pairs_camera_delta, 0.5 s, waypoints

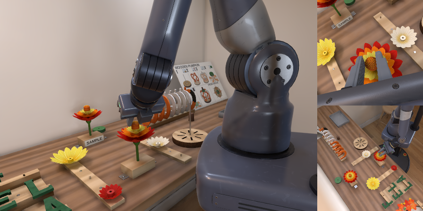R -70 45 609, -26 50 82, 92 -14 38, 23. Base. Camera 1154, -4 -97 -25

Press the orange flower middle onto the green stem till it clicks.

position x=+1 y=+14 z=+3 rotation rx=-0.7 ry=+0.1 rz=-0.4 grip=-23
